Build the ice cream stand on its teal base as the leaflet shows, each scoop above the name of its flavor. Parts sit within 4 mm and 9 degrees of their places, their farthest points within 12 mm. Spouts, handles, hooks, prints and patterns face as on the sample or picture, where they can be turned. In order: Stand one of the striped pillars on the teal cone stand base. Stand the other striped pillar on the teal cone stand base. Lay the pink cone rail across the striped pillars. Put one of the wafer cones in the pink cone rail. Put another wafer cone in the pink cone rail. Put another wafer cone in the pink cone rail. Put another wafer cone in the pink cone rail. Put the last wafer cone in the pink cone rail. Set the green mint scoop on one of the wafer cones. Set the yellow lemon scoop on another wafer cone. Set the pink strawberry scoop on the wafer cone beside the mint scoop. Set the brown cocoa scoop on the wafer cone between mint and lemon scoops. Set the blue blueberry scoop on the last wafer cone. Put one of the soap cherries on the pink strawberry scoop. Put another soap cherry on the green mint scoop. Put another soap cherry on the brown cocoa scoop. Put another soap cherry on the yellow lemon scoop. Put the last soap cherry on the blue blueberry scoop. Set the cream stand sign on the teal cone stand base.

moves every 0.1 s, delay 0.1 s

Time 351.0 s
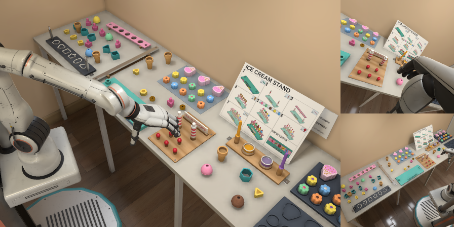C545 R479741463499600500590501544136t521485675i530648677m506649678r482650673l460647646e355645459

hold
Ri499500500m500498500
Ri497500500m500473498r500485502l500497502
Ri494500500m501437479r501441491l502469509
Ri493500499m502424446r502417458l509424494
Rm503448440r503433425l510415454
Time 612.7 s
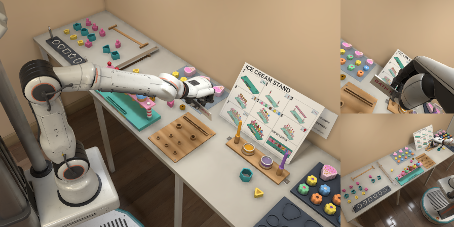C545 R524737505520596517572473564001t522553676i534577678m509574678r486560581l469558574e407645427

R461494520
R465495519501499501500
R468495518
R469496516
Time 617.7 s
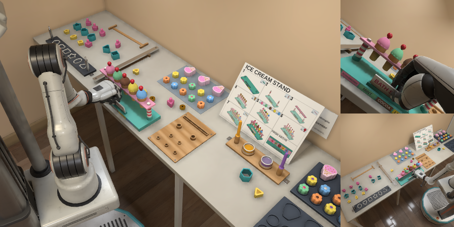C545 R426784561535589531561454564002t521553676i534577678m509575679r486560581l469558574e399654465

Rt499506498i499496498
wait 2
Rt499505499i499497499m500497498
Rt500502500i500499500m500499500
Rt500499500i500501500m500501500
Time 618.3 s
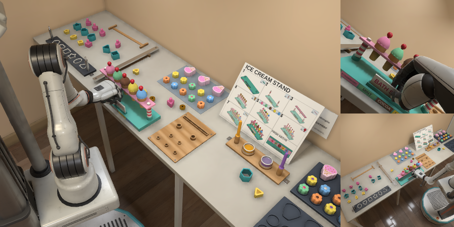C545 R426784561535589531561454564002t521553676i534578678m509576679r486560581l469558574e399654465

Ri500501500m500501500
Rt500498500i500502500m500502500
Rt500498500i500502500m500502500
Rt500496500i500504500m500504500
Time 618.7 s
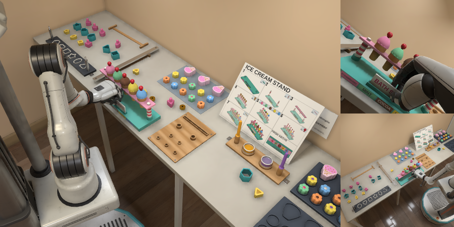C545 R426784561535588531561453564007t521551676i534580678m509578679r486560581l469558574e399654466

R500499499i500503500
Rr500500501l500500501
Rt500501500i500501500m500504499r500499502l500499502
Rm500503499r500496505l501496504
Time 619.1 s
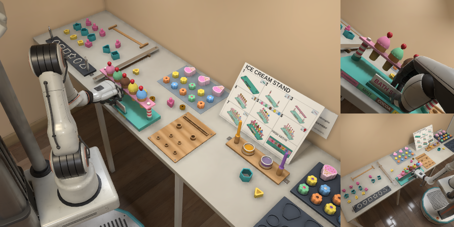C545 R426784561535588531561453564014t521547676i534583678m509582679r486560582l469558575e399654466

Rr500498508l501498507
R499499498500500499500r500499507
R498497498501500498500r500501505l500501504
R498495497503500497500r500500503l501500503
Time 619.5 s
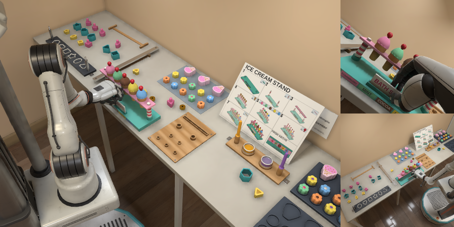C545 R426784561536588531561453564014t521549676i534584678m509584678r486557590l470556582e399654466

R499493497504500497500r500500503
R498490497504500496500
R496486496503500496500l500500501
R493482493502500497500
